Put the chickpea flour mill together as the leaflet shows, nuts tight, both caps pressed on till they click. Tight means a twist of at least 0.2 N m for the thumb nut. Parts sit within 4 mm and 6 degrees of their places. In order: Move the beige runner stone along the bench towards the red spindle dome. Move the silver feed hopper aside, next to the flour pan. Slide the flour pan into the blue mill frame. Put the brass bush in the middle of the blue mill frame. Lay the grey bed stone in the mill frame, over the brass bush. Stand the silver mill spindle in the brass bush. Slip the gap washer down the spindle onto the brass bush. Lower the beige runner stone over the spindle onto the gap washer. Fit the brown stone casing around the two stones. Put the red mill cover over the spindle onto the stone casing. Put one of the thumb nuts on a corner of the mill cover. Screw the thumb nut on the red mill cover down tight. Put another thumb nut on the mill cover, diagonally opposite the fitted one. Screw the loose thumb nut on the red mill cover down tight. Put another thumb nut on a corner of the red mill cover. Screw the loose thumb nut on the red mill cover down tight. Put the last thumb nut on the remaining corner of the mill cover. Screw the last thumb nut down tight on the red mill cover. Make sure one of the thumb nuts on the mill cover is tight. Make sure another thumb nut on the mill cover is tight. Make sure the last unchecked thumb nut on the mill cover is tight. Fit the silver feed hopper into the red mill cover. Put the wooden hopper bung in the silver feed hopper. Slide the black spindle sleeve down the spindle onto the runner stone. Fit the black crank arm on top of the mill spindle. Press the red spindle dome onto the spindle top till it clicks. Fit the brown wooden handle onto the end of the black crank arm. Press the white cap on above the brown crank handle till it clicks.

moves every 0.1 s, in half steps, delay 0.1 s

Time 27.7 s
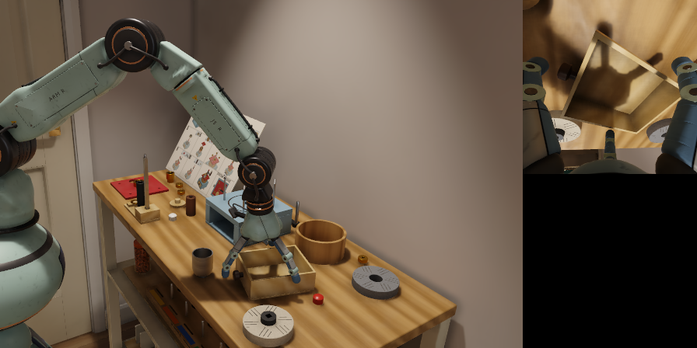C521 R508651487512599504595488529142t500407640i581547640m420547640e438530492

Rt500510503i489494504m510494503
Rt500507501i490494502m504497501
Rt500498499i495497502m508495503
R500500500t500508503i482490507m524487507
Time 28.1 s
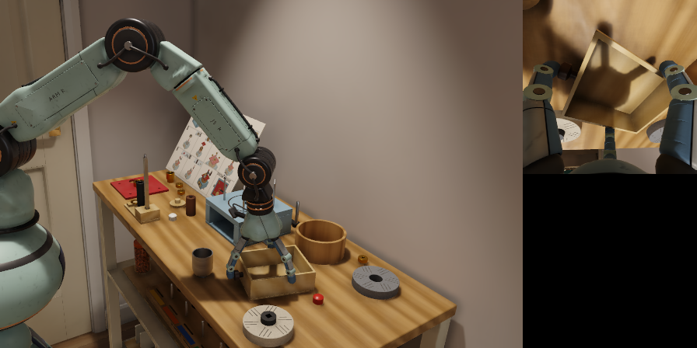C521 R508651487512599504595488529142t500418646i571541645m430541645e438530492

Rt500520505i468483507m539479506
Rt500524505i463481506m541479504
Rt500524505i463483506m540480504
hold
hold
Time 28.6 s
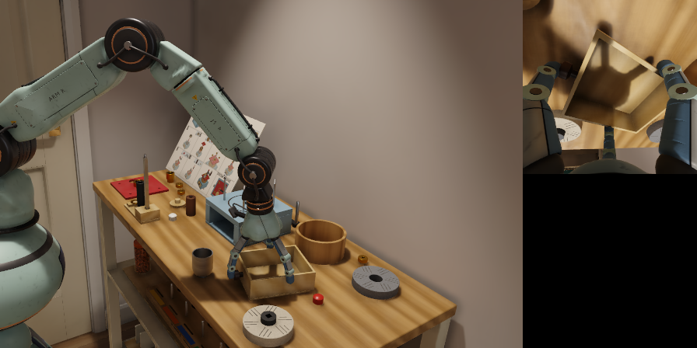C521 R508651487511599504595488529142t500420646i570538647m432537647e438530492

R500484500
R500460500
R502424501
R499396502
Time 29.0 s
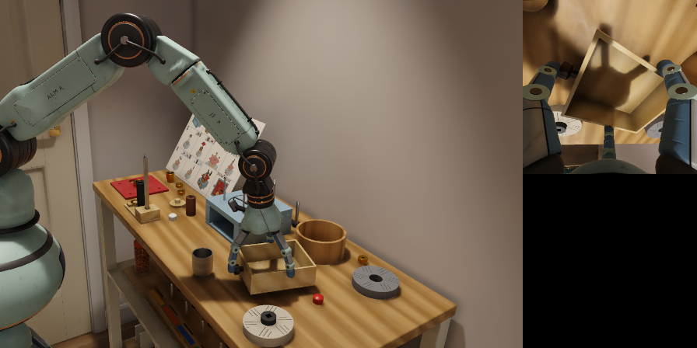C521 R508646487511599504595488529142t500420646i570538647m432537647e436528492

R494376505500498500500
R484374511
R464382523500494500500m540482504
R442396539500490500500
